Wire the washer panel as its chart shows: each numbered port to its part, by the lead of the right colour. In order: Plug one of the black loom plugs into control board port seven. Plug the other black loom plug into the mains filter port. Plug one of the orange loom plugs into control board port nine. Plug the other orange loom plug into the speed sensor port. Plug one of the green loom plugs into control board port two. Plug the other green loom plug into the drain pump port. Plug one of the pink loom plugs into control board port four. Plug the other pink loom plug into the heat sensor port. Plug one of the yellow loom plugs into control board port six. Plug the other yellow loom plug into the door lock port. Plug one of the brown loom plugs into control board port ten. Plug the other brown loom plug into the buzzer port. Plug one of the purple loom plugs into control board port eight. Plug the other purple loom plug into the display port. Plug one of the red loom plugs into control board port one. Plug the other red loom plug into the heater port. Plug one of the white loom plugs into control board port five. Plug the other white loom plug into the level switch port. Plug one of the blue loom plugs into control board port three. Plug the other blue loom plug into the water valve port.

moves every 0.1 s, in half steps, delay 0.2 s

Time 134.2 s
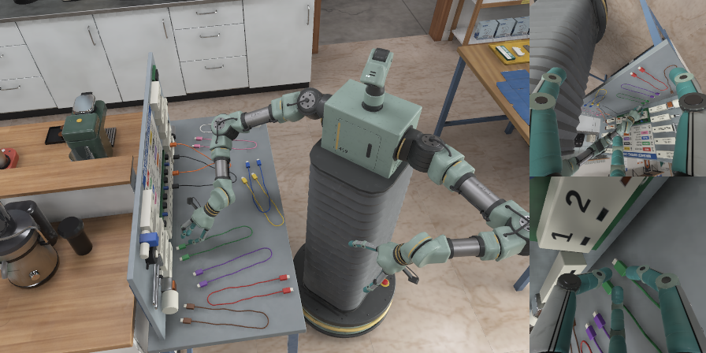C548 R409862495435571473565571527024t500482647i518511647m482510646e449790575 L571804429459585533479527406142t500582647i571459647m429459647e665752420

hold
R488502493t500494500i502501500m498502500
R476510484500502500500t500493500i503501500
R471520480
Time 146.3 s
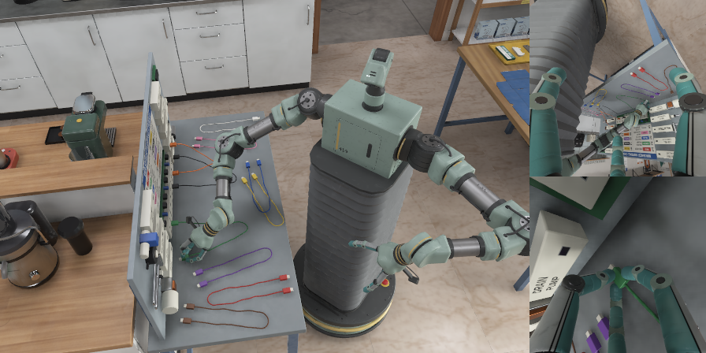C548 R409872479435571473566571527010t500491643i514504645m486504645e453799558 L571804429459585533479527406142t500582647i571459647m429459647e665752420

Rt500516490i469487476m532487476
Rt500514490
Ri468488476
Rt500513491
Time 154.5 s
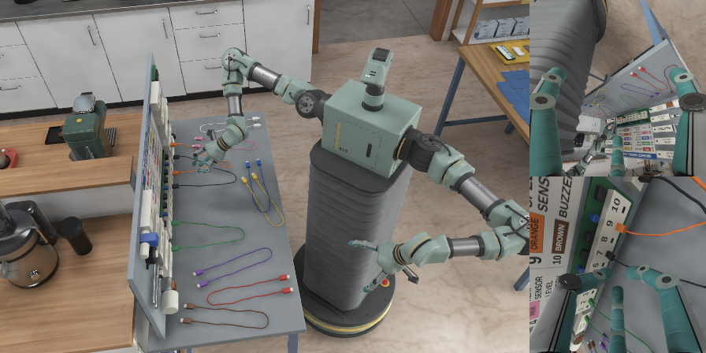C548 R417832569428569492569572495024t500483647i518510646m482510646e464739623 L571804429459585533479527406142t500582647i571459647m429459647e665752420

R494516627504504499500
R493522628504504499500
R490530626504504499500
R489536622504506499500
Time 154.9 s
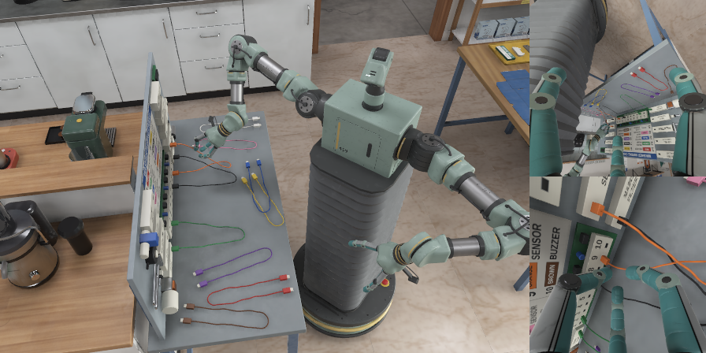C548 R415834592428569496569572495024t500483647i518510646m482510646e470732627 L571804429459585533479527406142t500582647i571459647m429459647e665752420

R488544619506506498500
R488554612506506498500
R487562608506506498500
R484572601506508498500
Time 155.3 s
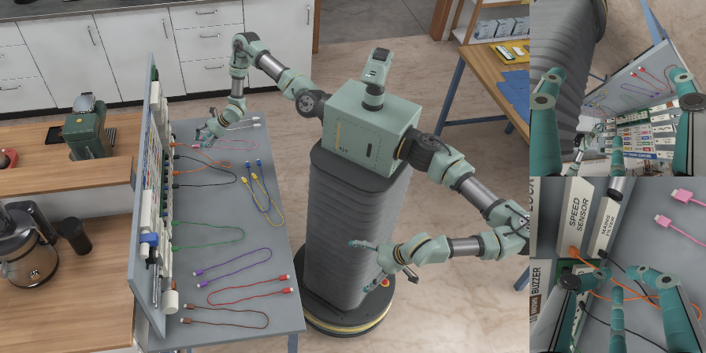C548 R413841614429570500570571494024t500483647i518510646m482510646e471734629 L571804429459585533479527406142t500582647i571459647m429459647e665752420

R482578591506508498500
R481578568
R484568544504504499500
R492542521
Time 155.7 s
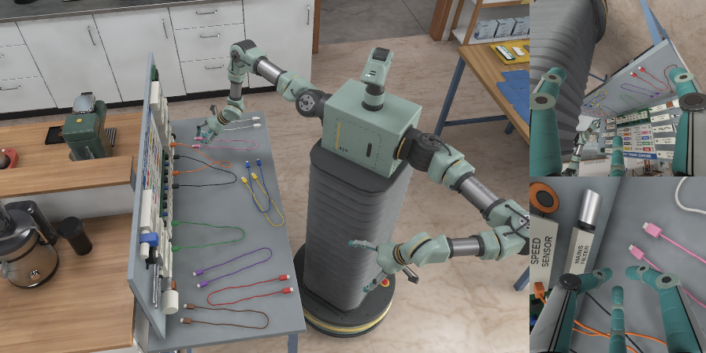C548 R410855632429571505570571494024t500483647i518510646m482510646e466747627 L571804429459585533479527406142t500582647i571459647m429459647e665752420

hold
hold
hold
hold
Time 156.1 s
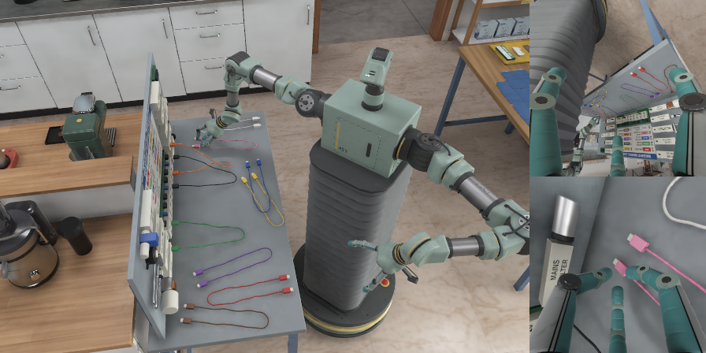C548 R408863636430571506571570494024t500483647i518510646m482510646e463752624 L571804429459585533479527406142t500582647i571459647m429459647e665752420

hold
hold
R486504502t500493500i503502500m497502500
R473512502
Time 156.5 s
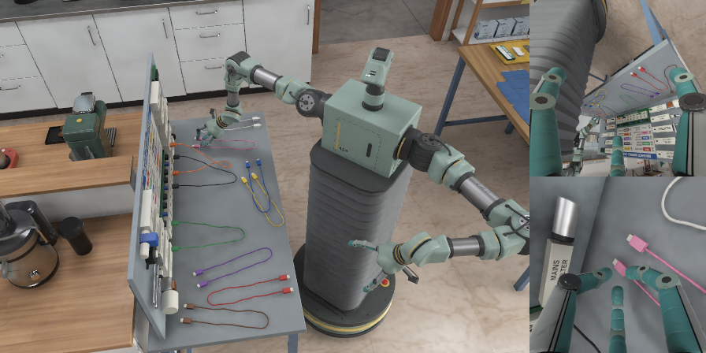C548 R408863636430571507571570494024t500483647i518510646m482510646e463752624 L571804429459585533479527406142t500582647i571459647m429459647e665752420

R466522500
R471526500
R484530501500498500500
R494528502
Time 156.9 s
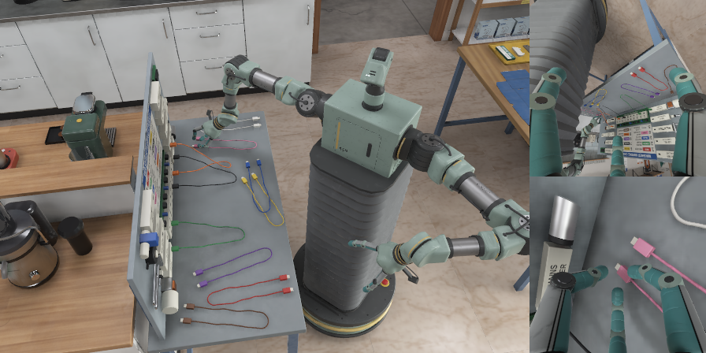C548 R402866636430571506571570494033t500476647i521512646m479512647e461757622 L571804429459585533479527406142t500582647i571459647m429459647e665752420

R502522501
R502516501
hold
hold
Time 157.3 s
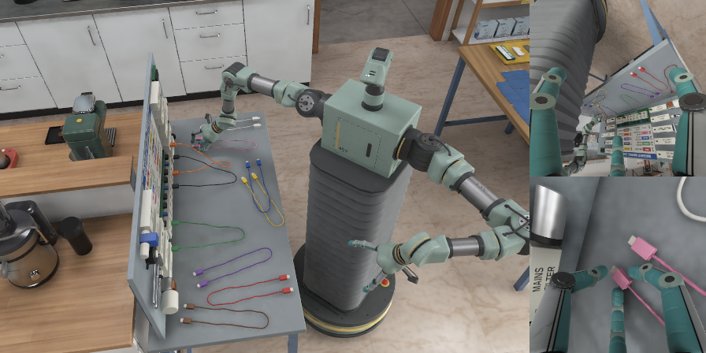C548 R401871636430571506571570494032t500476647i521511646m479511646e459762619 L571804429459585533479527406142t500582647i571459647m429459647e665752420

hold
Ri501502501m500503501
R502502499i501503502
Rm500504501
Ri501504502m500505501
Rt500504500i497501501m504502501
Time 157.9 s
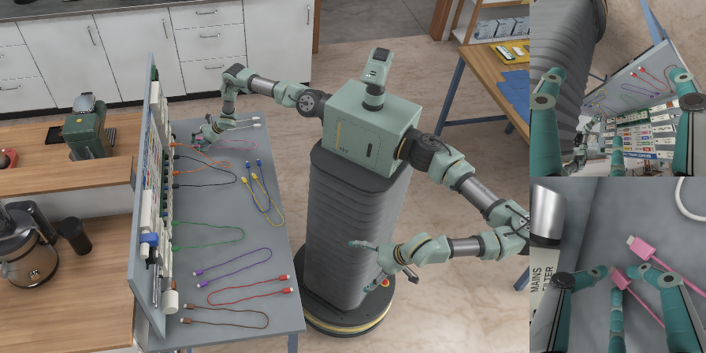C548 R402871636430571506571571494031t500476647i520510646m479510646e459762619 L571804429459585533479527406142t500582647i571459647m429459647e665752420

Rt500512500i490496501m510497501
R502504499t500512500i489496500m510496500
R500506500t500503499i496499499m504499499
R500506500t500508495i486494492m514494492
Rt500515490i476489483m524489484
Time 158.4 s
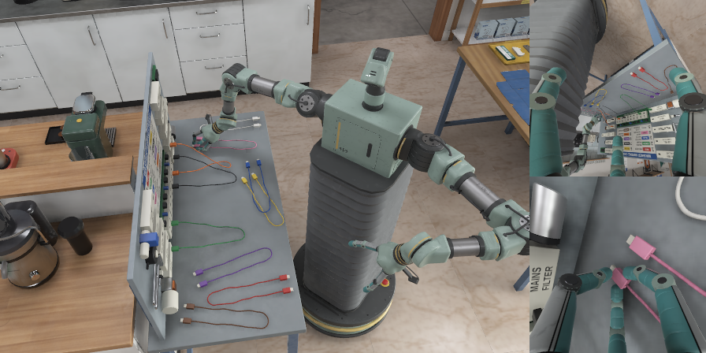C548 R402871636430571506571571494015t500486647i515506648m484506647e459763618 L571804429459585533479527406142t500582647i571459647m429459647e665752420

Rt500522486i469486476m531486477
Ri468487475m532487476
hold
Rt500513491m532488475
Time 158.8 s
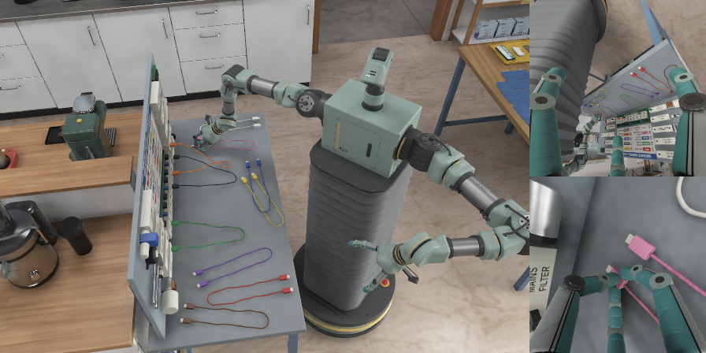C548 R401872636430571506571571494007t500494641i514502645m486503645e459763618 L571804429459585533479527406142t500582647i571459647m429459647e665752420

Rt500512492i468488475
Rt500511493
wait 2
R505472496
R508440491
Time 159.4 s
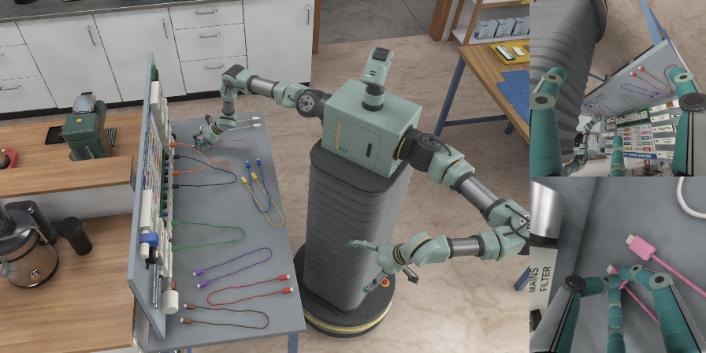C548 R401872636430571506570571494006t500496640i514502645m486502644e459763618 L571804429459585533479527406142t500582647i571459647m429459647e665752420

R515406481499502498500t500510494i467489474m533489475
R521392465499500496500e540390544
R528390448498496494500
R530396433500492494500i466489474
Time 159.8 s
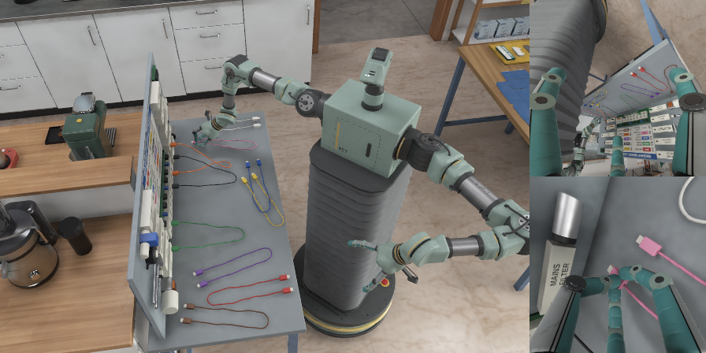C548 R403859633431572507571570493005t500496640i513502645m486503644e464749625 L571804429459585533479527406142t500582647i571459647m429459647e665752420

R531410417500492492500t500509495m534489474
R529422408500490492500
R528436400500490492500
R524448392500488494500
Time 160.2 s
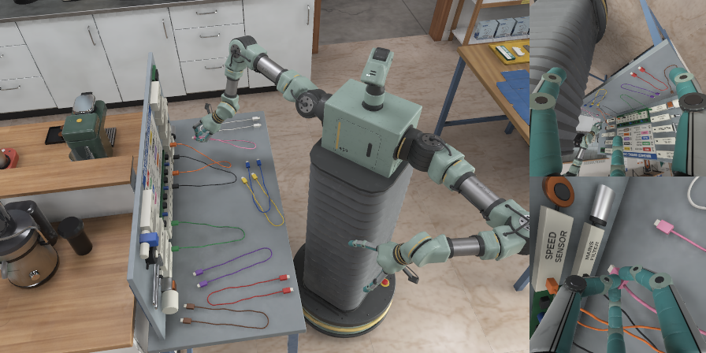C548 R409843619434575504575566497005t500496640i513502645m486503644e469732627 L571804429459585533479527406142t500582647i571459647m429459647e665752420

R520462385501490496500
R515474383501490498500
R512486379499492498500t500508495i465490473m535490473
R509496378498492501500
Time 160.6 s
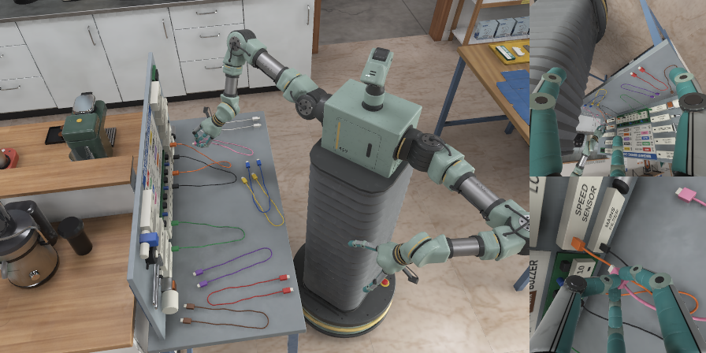C548 R412835598436577500577564502005t500496640i513502645m486503644e467726621 L571804429459585533479527406142t500582647i571459647m429459647e665752420

R505504379499492502500
R503510380498492507500
R500516381498492509500t500507496i465490472
R497520380497494511500m535490472
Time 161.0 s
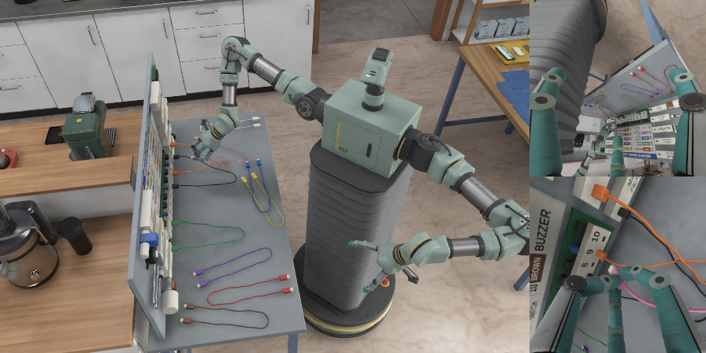C548 R413836576435576497576565506005t500496640i513503645m486503644e461733618 L571804429459585533479527406142t500582647i571459647m429459647e665752420

R491524381497494511500i464490472
R489528382498494513500t500506497
R486530385496494516500
R484536386496494516500
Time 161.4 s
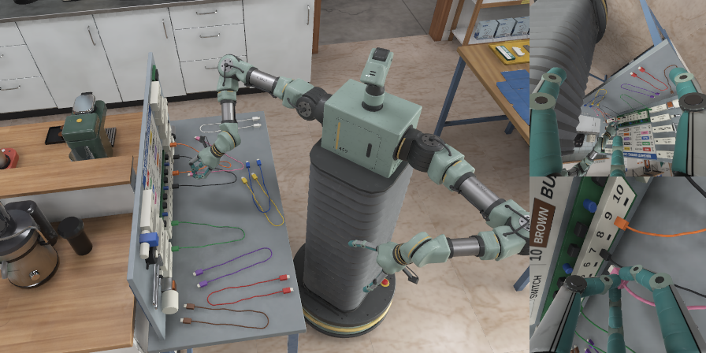C548 R411840554431572493571570508005t500496640i513503645m486503644e456756615 L571804429459585533479527406142t500582647i571459647m429459647e665752420

R477538390496496516500i464490471m536490471
R471542396496498516500e498628425
R464540417t500505497
R463534440497500509500m536490472
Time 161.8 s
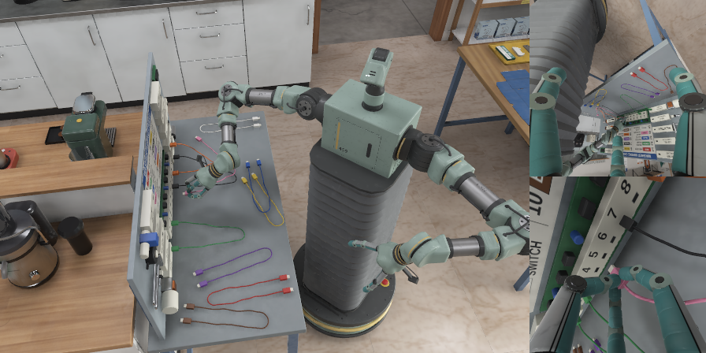C548 R407847534425565490565576508005t500496640i513503645m486503644e455782605 L571804429459585533479527406142t500582647i571459647m429459647e665752420

R474520470t500505498
hold
hold
Rt500505498
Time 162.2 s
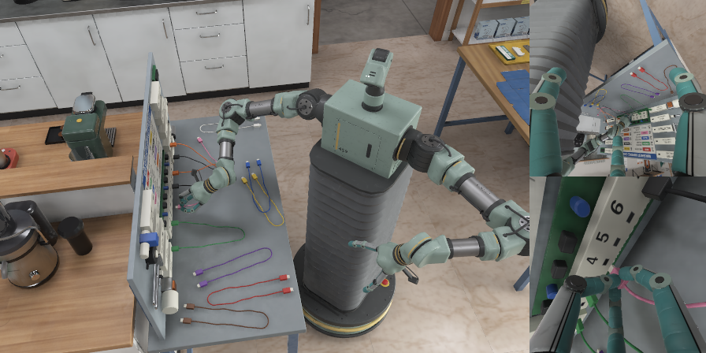C548 R402852526422562490561579507005t500496641i513503645m486503644e455790598 L571804429459585533479527406142t500582647i571459647m429459647e665752420

Ri463490471
Rt500504498
R500498500m536490471
Ri464491471
hold
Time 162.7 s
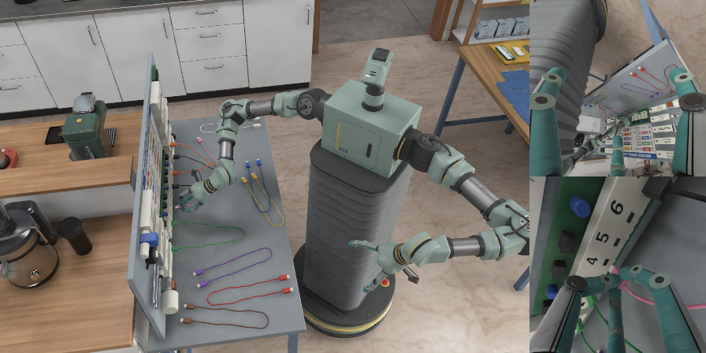C548 R402852526422562489561579507005t500496641i513503645m486503645e455790598 L571804429459585533479527406142t500582647i571459647m429459647e665752420

R496496501502500499500
R489496499t500503498i463491471
R485496498502498501500m536491471
R484496496t500503499
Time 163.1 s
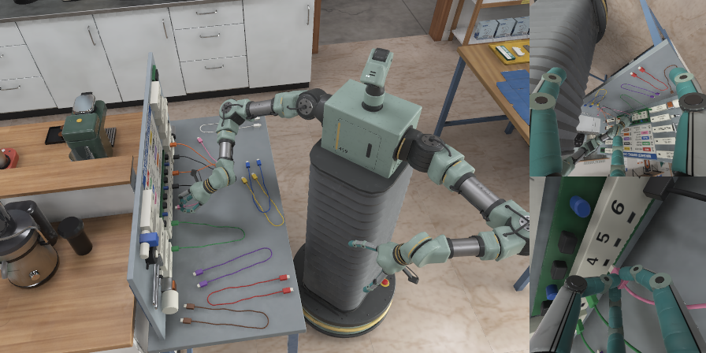C548 R401852526422562490562578508006t500496641i513503645m486503644e455790597 L571804429459585533479527406142t500582647i571459647m429459647e665752420

R485496498
R485496498
R487498500
R487498500t500502499i464492472m536491472
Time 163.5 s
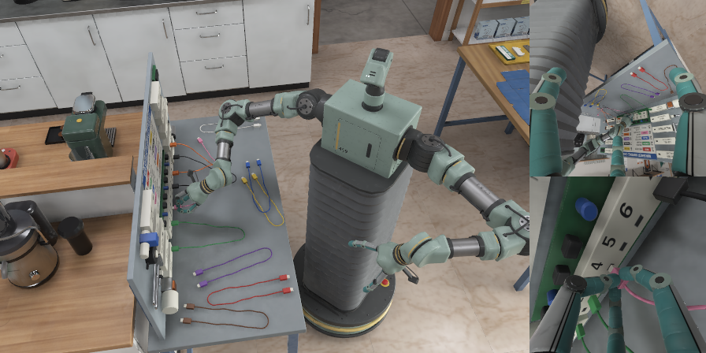C548 R398852525422562490561579509006t500496641i513503645m486503644e455790597 L571804429459585533479527406142t500582647i571459647m429459647e665752420

R487498500
hold
Rt500501500
hold
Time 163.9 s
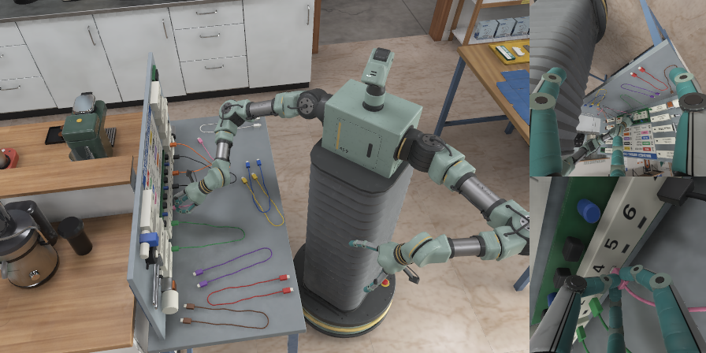C548 R397852525422562490561579509005t500496640i513503645m486504644e455790596 L571804429459585533479527406142t500582647i571459647m429459647e665752420

hold
R487496500m536491471
R481496499
R477496501t500500501i463491471
R475498499
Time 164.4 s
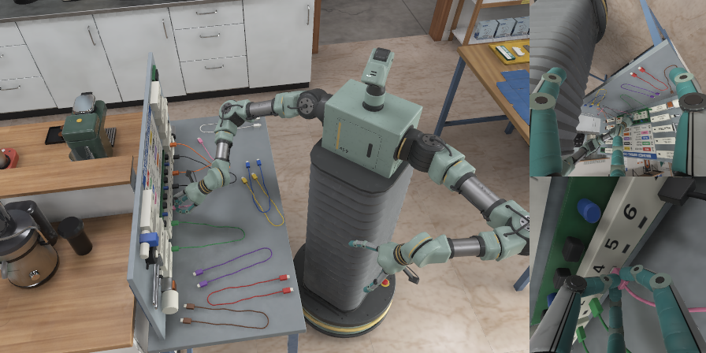C548 R396852525422562490561578509005t500496640i513504645m487504644e455790596 L571804429459585533479527406142t500582647i571459647m429459647e665752420

hold
R485498500t500512491i469486476m530486477
R494498502
R503496503
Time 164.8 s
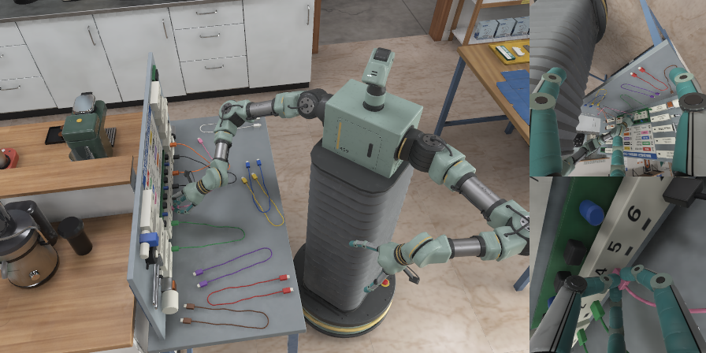C548 R395852525422562490562578509006t500496641i514504644m487504644e454791595 L572804429459585533479527406142t500582647i571459647m429459647e665752420

R505498503m531487477
R503496503i468487476
hold
hold
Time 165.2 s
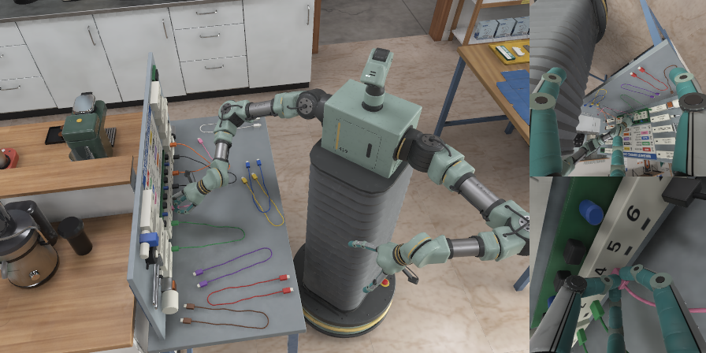C548 R395852525422562490561579509005t500496640i514503644m486503644e454790596 L571804429459585534479527406142t500582647i571459647m429459647e665752420

Rt500496499i484494490m515495490
Rt500488500i507504499m493504499
Rt500489499
Rt500490501i507505499m494506499
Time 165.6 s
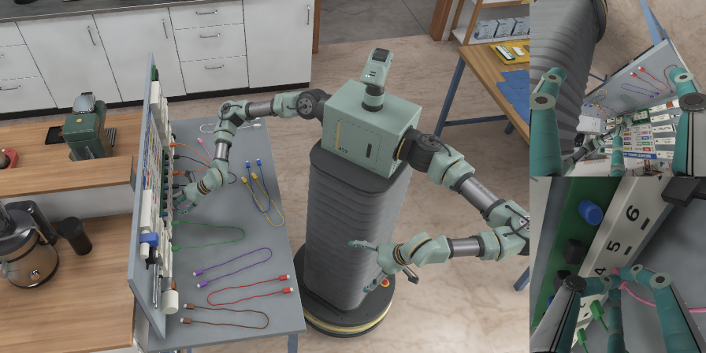C548 R395852525422562490561579509009t500493639i514503644m485503644e455790596 L571804429459585533479527406142t500582647i571459647m429459647e665752420

Rt500500501i508506500m492507500
Rt500501504i502504502m498504502
Rt500500505i499503503m501502503
Rt500498505i496501503m504500503
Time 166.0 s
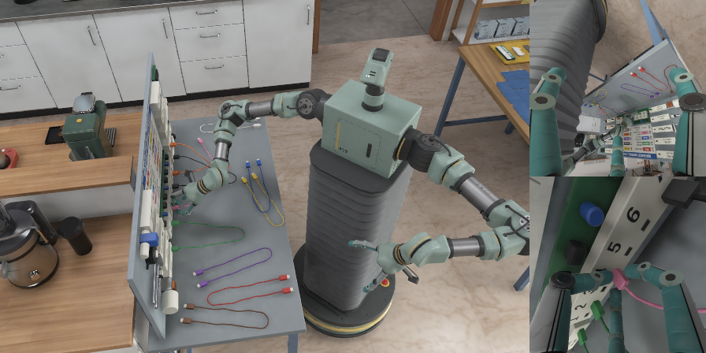C548 R395852525422562490561579509026t500486641i523509643m477510643e455790596 L571804429459585533479527406142t500582647i571459647m429459647e665752420

hold
R502498501t500498502m503500501
hold
Rt500497502i499500500
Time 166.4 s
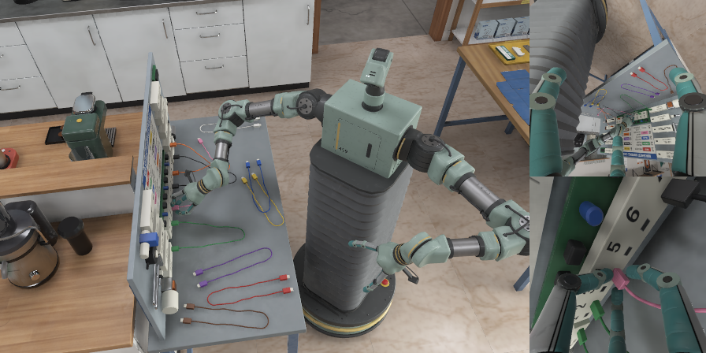C548 R396852525422562490561579509024t500484646i519510646m481511646e455790596 L571804429459585533479527406142t500582647i571459647m429459647e665752420

Rt500496502
R502498501t500496503
R511496503t500495503
R523492506t500495502
R529474512501502502500t500497500
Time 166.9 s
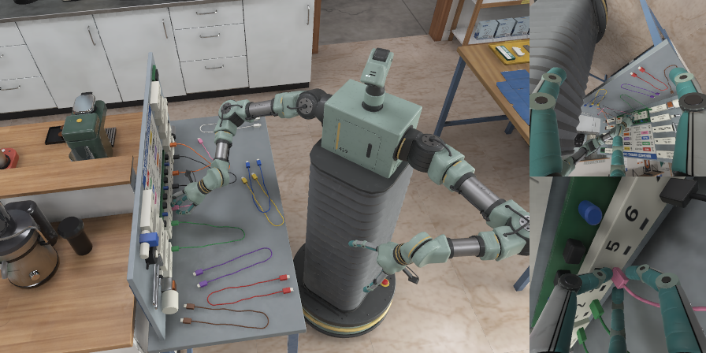C548 R396852525422562490561579509024t500482648i518510646m482511647e455790596 L571804429459585533479527406142t500582647i571459647m429459647e665752420

R530454522501504504500t500501498
R532438551504516505500t500503498
R534436579505528503500t500503499
R539446603504538501500
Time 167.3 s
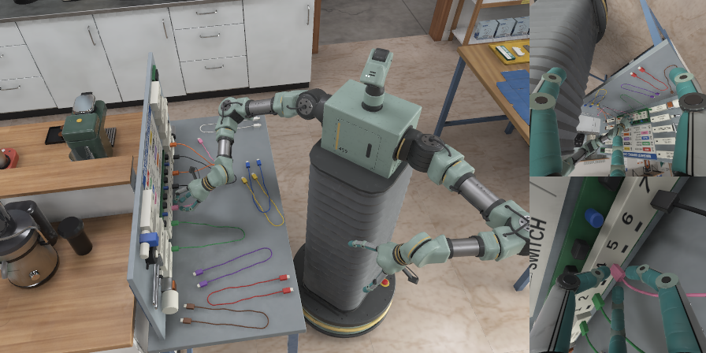C548 R401846529421560492560580507025t500481647i518510646m482511647e455787600 L571804429459585534479527406142t500582647i571459647m429459647e665752420

R539458614502540499500
R538470620501540498500
R536476625501538496500
R534482626499536496500
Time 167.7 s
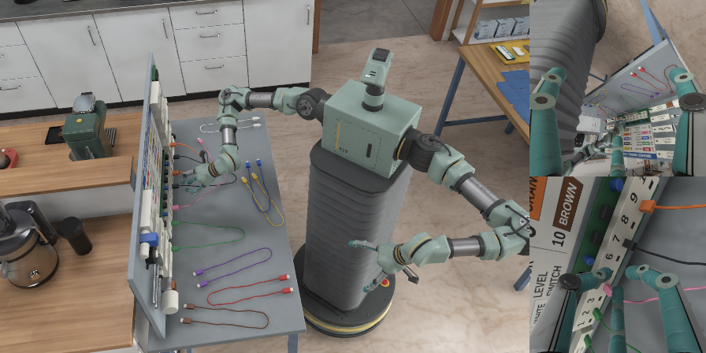C548 R408838549421560512560580495024t500482647i518510646m482511647e455777608 L571804429459585533479527406142t500582647i571459647m429459647e665752420

R532488628499536496500
R529494629499536496500
R522498629498536494500
R518504628496534495500
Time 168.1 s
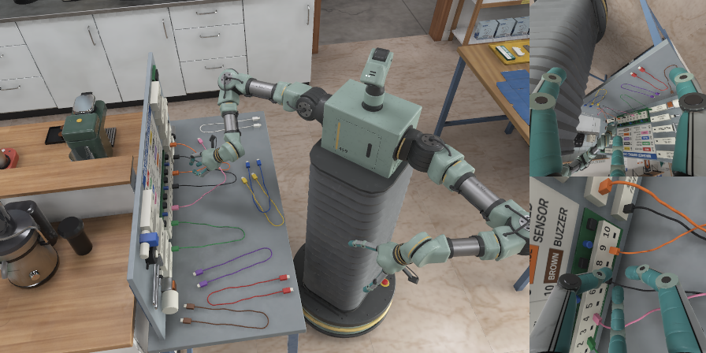C548 R414836572427562528559578481024t500482647i518510646m482511647e456760614 L571804429459585533479527406142t500582647i571459647m429459647e665752420

R512510628496536495500
R508516629496536495500
R501524627496538495500
R494530625496538495500
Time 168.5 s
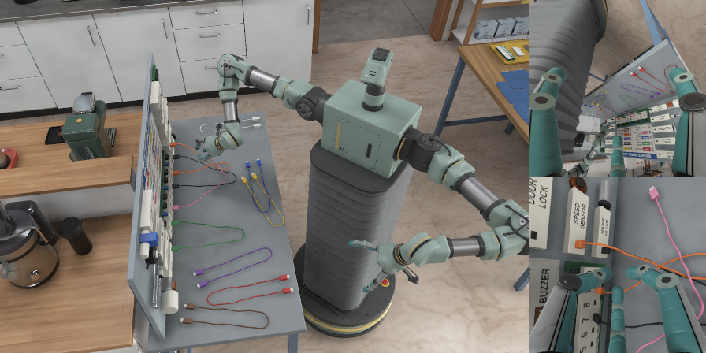C548 R416838595436565541556576466024t500482647i518510646m482511647e457745616 L571804429459585533479527406142t500582647i571459647m429459647e665752420

R487536623494540495500
R480542619495542497500
R475550612495544497500
R473562604495540497500
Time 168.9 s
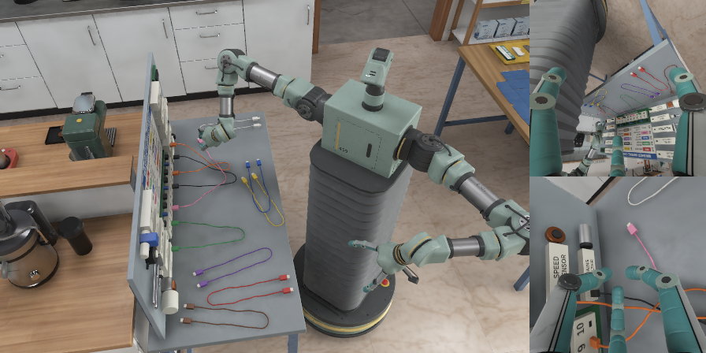C548 R414844618450568553548573451024t500482647i518510646m482511647e458742616 L571804429459585533479527406142t500582647i571459647m429459647e665752420

R470570595495532497500
R475570576496520499500
R483562553
R492540530
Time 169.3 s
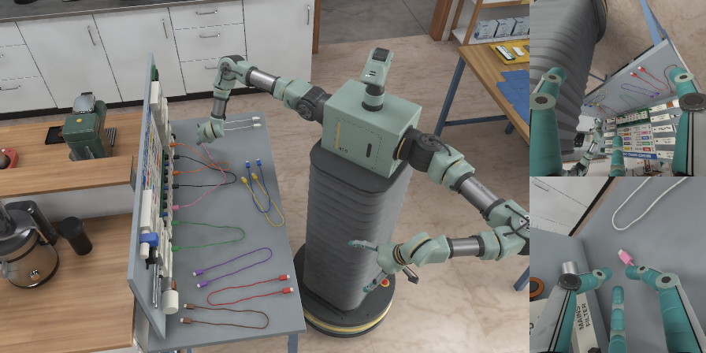C548 R409857635463571561537571440024t500482647i518510646m482511647e457752616 L571804429459585533479527406142t500582647i571459647m429459647e665752420

hold
hold
hold
hold
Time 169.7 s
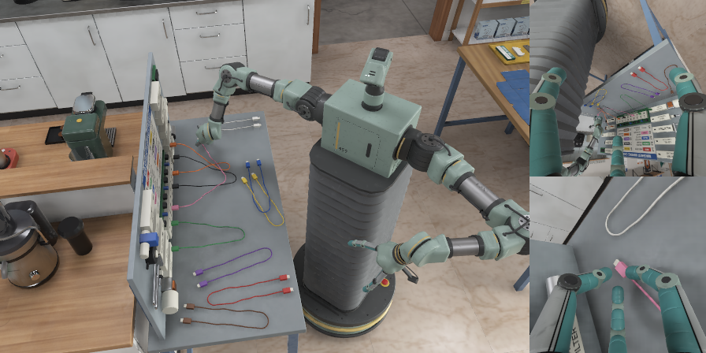C548 R408862639464571561536571439024t500482647i518510646m482511647e457758617 L571804429459585533479527406142t500582647i571459647m429459647e665752420

hold
R502496499
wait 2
R495502510500502500500t500493500i503502500m497501500
R487510521
R482522524500504500500
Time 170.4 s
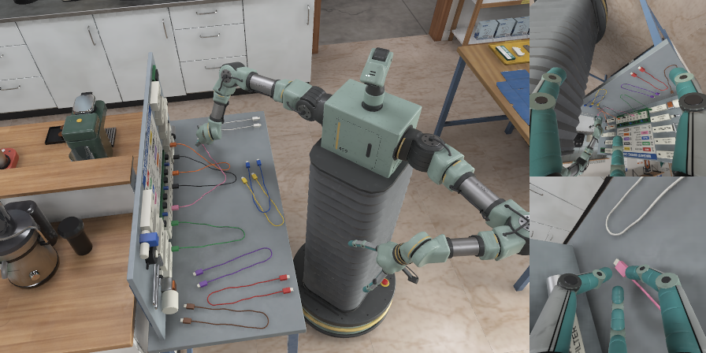C548 R407862639464571561536571439025t500481647i519510646m482511647e457758617 L571804429459585533479527406142t500582647i571459647m429459647e665752420

R484528524m499501500
R489530514
R498528507500500500500
R502522501
